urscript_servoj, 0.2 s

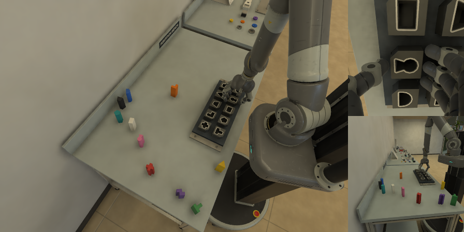R joints 58 33 -14 142 59 13 -116, 174 -305 63, 5 0 -100, 94 -33 5, 56, tips 0 -41 176, 30 38 178, 0 39 178, -30 38 178. Torso joints 882. Base. Camera 417 410 927, 7 -52 -85, -98 -19 3
servoj([1.0145, 0.5711, -0.2436, 2.4739, 1.0315, 0.2310, -2.0258])
rq_move(161)
set_thumb([0.000, -0.041, 0.176])
set_index([0.030, 0.038, 0.178])
set_middle([0.000, 0.039, 0.178])
set_ring([-0.030, 0.038, 0.178])
set_torso([0.882])
set_base([0.000, 0.000, 0.0000])

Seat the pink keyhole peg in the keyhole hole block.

servoj([0.9532, 0.5445, -0.3064, 2.4798, 0.9699, 0.2722, -1.9774])
rq_move(158)
set_index([0.030, 0.039, 0.178])
set_middle([0.000, 0.040, 0.178])
set_ring([-0.030, 0.039, 0.178])
set_base([0.000, 0.000, -0.0004])
